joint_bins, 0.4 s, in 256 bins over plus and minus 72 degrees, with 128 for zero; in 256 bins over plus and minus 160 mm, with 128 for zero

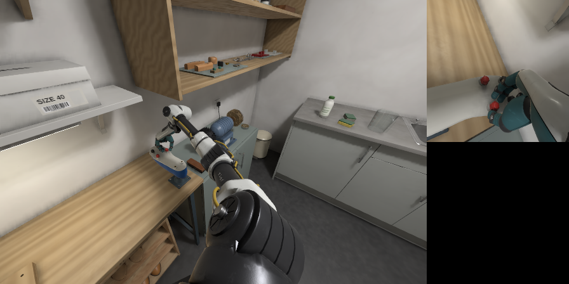R joints 38 52 64 70 -85 -48, 498 -564 1026, 0 0 -100, 87 50 1, 22, tips 15 29 124, 23 65 125, 6 66 125, -10 40 66, -21 39 59. Torso joints 417. Base. Camera 28 -87 1535, 31 -74 -60, -92 -39 1

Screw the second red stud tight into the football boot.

127 128 129 128 129 130 36 128 131 128 128 125 128 128 124 128 128 128 128 128 128 128 128 128 128 128
